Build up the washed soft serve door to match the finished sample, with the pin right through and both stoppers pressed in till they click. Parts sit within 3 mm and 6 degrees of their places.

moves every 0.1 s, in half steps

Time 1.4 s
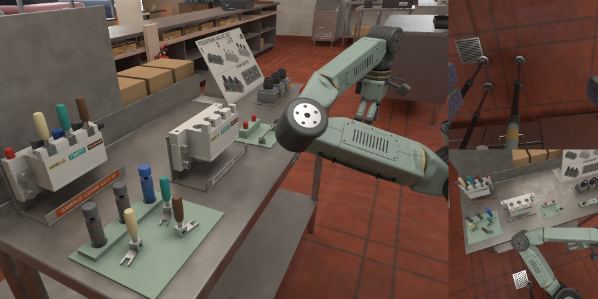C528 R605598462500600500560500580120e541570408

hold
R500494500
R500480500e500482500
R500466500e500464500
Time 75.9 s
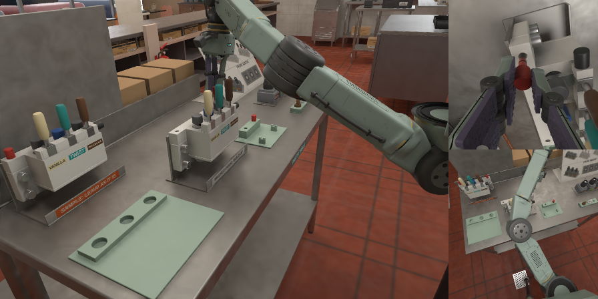C528 R495568481490599490572500430016e535538409

R500520500
R498528501
R498530501
R500530500502500499500
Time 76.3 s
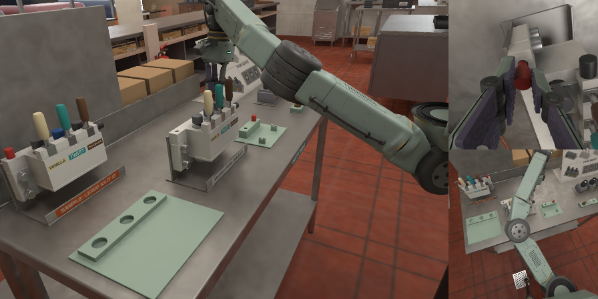C528 R495574481491599490572499430016e534540408

R500528500
R500522500
R500516500
R500512500
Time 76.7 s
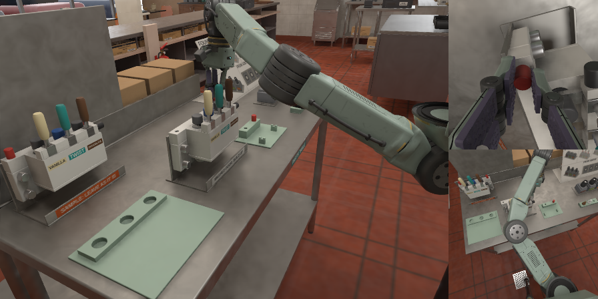C528 R495577481491599491572500430016e533542406

hold
R500508500
R501504502
R501500502
R501498502
R500496500
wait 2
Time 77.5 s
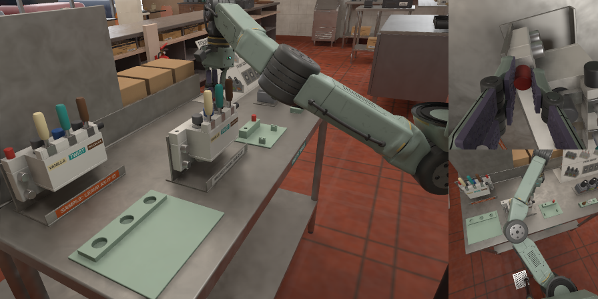C528 R495577481491599490572499430016e533541406

R501496502500500500522
hold
hold
hold
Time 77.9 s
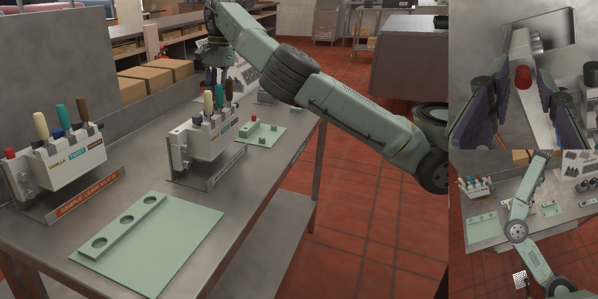C528 R495576481491599490572500430033e533541406

hold
hold
R500496500
R501484502
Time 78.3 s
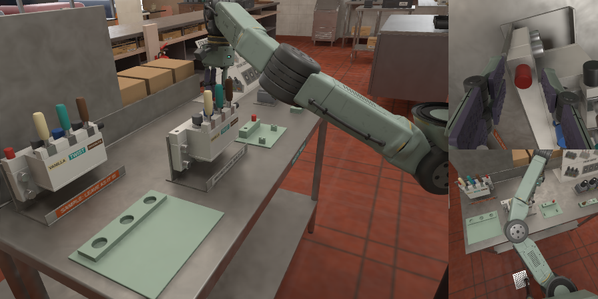C528 R495576481491599490572499430038e533541406

R505472506500498500500
R512460512502496499500
R524470524505490496500
R538490539506482495500
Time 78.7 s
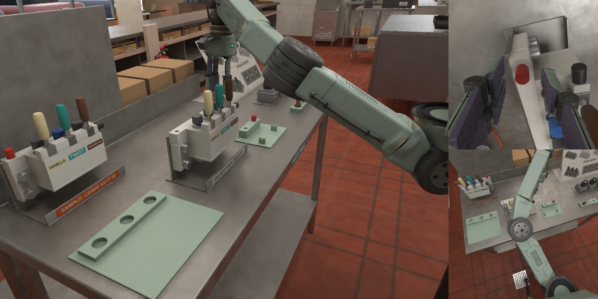C528 R499569484494599492575499434038e535539410

R551518556508478494500
R557538564508480494500
R558550566506486495500
R557558566505490497500
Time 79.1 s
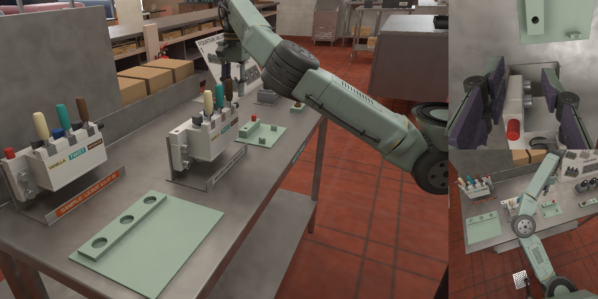C528 R511577498498600496583500445038e535541416

R557560564504492498500
R557560564504492498500
R552554559504492498500
R547548553504494498500
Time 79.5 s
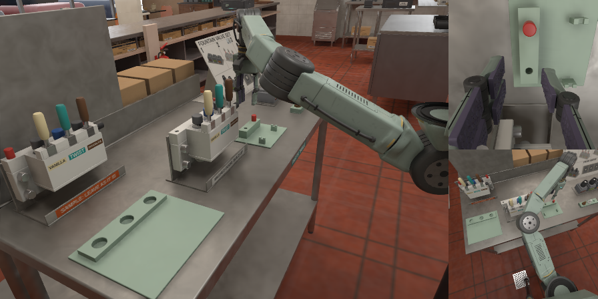C528 R522590511499600498586500450038e535546423

R540540543504496498500
R527526529504496498500
R514514516
hold
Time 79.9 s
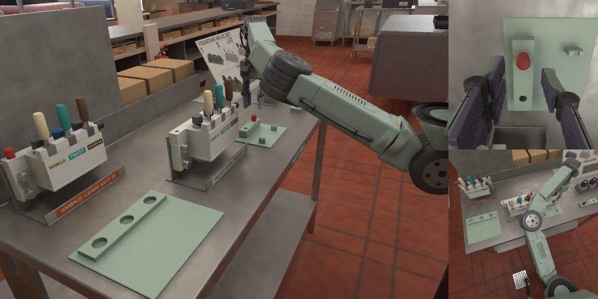C528 R527595516500600500587500451038e535548427

hold
hold
R500512500
R500528500
R499546498e484526494
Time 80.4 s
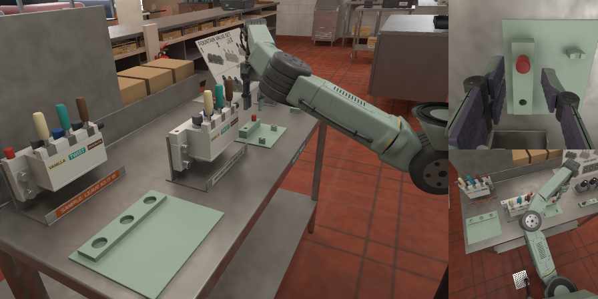C528 R527597516500600500587500451038e535549427

R499550498502500499469
R500538500
R500522500500500500500
R500510500
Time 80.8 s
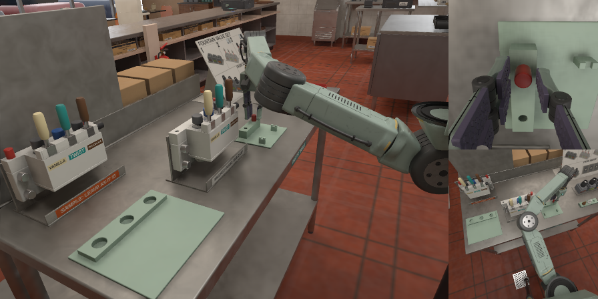C528 R527605516500600500587500451023e532554426

hold
R500500500
hold
hold
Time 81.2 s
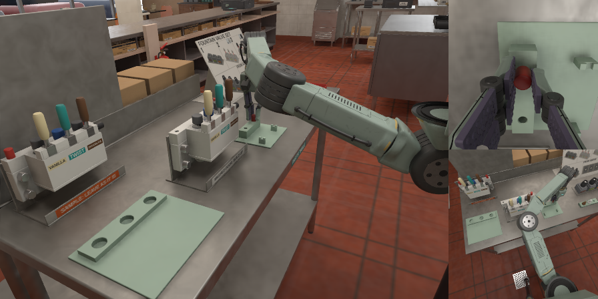C528 R527606516500600500587500451016e532554426

hold
R500494500
R500484500
R500472500
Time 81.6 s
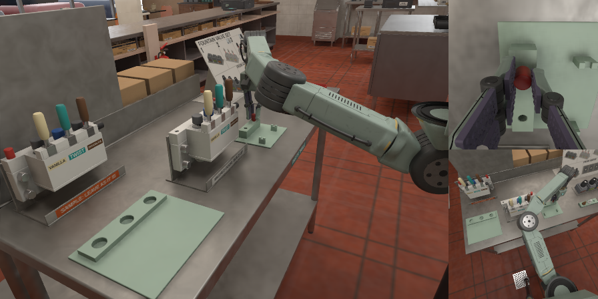C528 R527604516500600500587500451016e532553426

R500464500
R500470500
R500478500
R500490500
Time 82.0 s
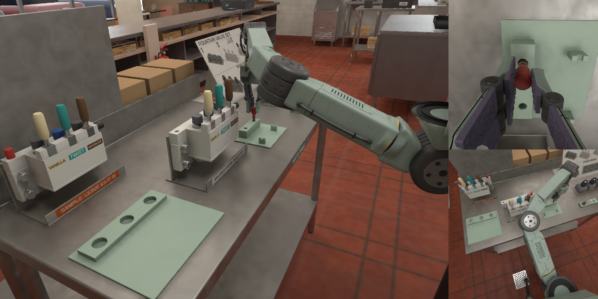C528 R527598516500600500587500451016e534551427

hold
hold
R491494495
R480484490
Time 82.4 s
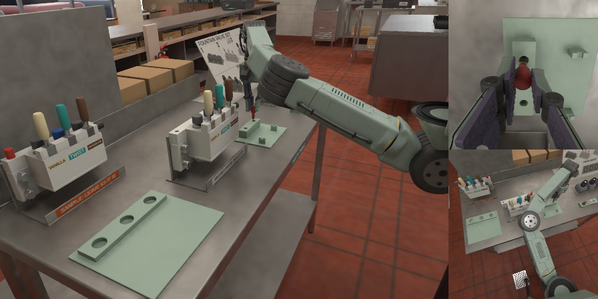C528 R526597515500600500587500451016e534550427

R460468481
R444454475
R434444467
R428440461
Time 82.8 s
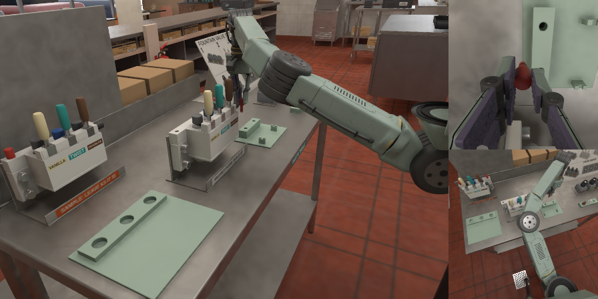C528 R514587510501600500587500451016e534548424

R425438453
R425438449
R430440445
R433442441
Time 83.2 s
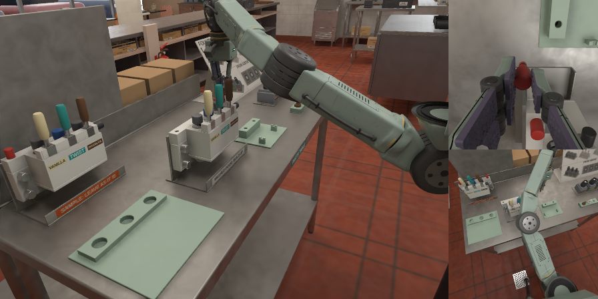C528 R499574499501600501587500451016e536544422

R437442437
R442446432
R443454421
R446464413
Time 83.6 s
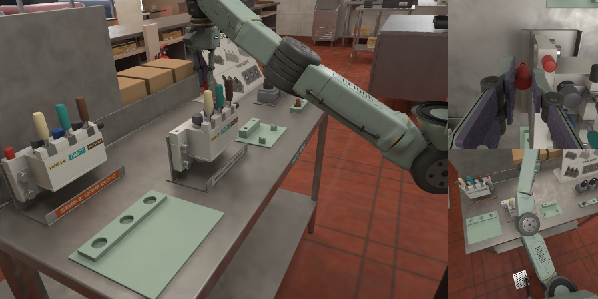C528 R486563483500600501587500451016e537540420

R451478406
R456490401
R461500399
R465508397
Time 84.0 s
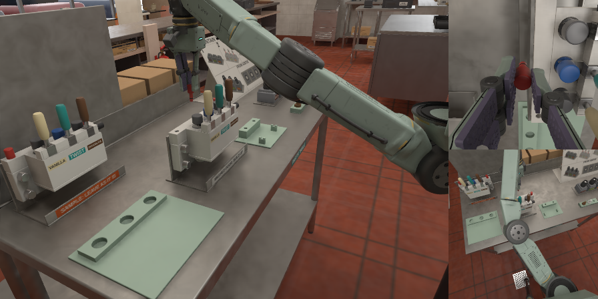C528 R477561463500600500587500451016e534539406

R469516397
R474522402
R478524411
R480522421
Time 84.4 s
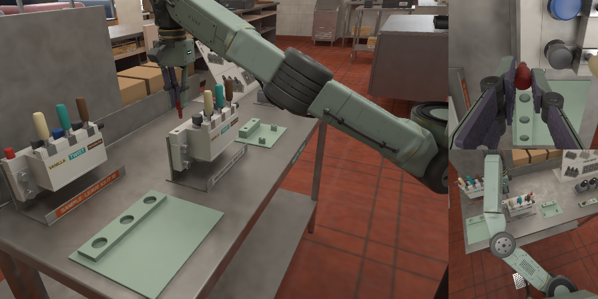C528 R472566443500600500587500451016e533540388

R486518442
R491512462
R496506482
hold
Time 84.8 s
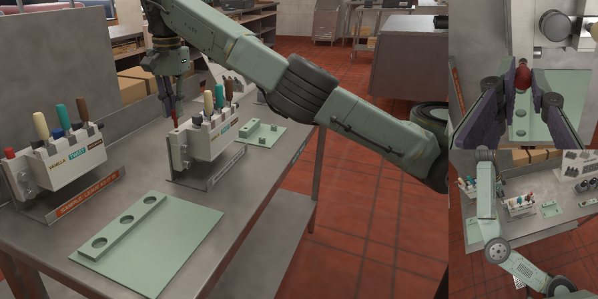C528 R470568436500600500587500451016e533541381

hold
R502508499498500501500
R502518499
R499528498
